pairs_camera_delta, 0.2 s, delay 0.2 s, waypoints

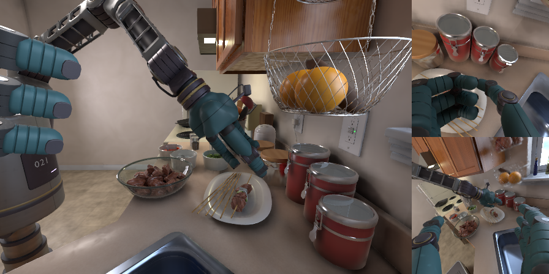R -225 -83 229, 62 5 79, 68 46 -57, 202, tips 0 -119 232, 37 116 235, 0 116 235, -37 116 235. L 136 82 506, 66 75 9, 6 6 -100, 0, tips 0 1 233, 37 -18 174, 0 -18 173, -37 -18 174. Camera 355, 0 -97 -25

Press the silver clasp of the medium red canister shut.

R: position x=+1 y=+1 z=-1 rotation rx=-0.1 ry=+0.2 rz=+0.0 | L: position x=-9 y=-8 z=-1 rotation rx=+0.3 ry=-0.4 rz=+1.1 thumb thumb_x=+0 thumb_y=-1 thumb_z=+0 index index_x=+0 index_y=+0 index_z=+0 middle middle_x=+0 middle_y=-1 middle_z=+1 ring ring_x=+0 ring_y=+0 ring_z=+0
